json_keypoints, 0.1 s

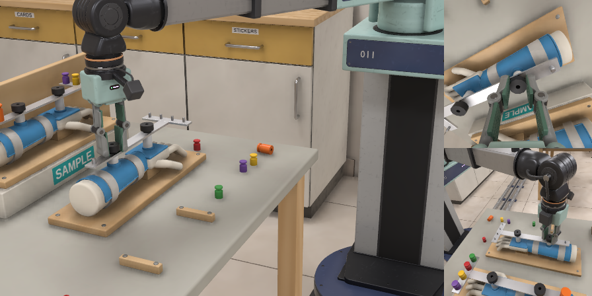R 784 -359 97, 0 0 -100, 91 -42 0, 24. Camera 1678 291 516, -84 -41 -37, -43 90 -2
{"arm": {"points": [784.2, -358.3, 217.3, 763.9, -349.2, 97.3, 804.1, -367.8, 97.3]}}

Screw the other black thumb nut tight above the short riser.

{"arm": {"points": [784.4, -358.5, 217.4, 779.3, -349.7, 97.4, 788.9, -367.4, 97.4]}}
